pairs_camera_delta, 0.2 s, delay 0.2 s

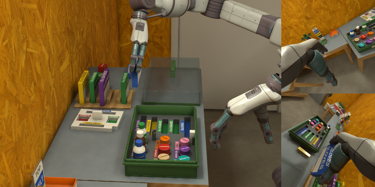R -13 -131 1833, -15 88 45, -7 45 -89, 119, tips 21 -26 145, 30 139 148, 6 139 150. L 271 123 1194, 2 90 44, 100 -4 3, 119, tips 21 14 152, 30 -130 154, 6 -130 154. Base. Camera 913, -2 -90 -44

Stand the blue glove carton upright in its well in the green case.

R: position x=+73 y=+42 z=-61 rotation rx=-0.5 ry=-0.4 rz=-0.4 thumb thumb_x=-1 thumb_y=+1 thumb_z=+0 index index_x=-1 index_y=-4 index_z=+2 middle middle_x=+1 middle_y=-5 middle_z=+1 | L: position x=+0 y=+0 z=+0 | base forward=+0 left=+0 turn_left=+0.0
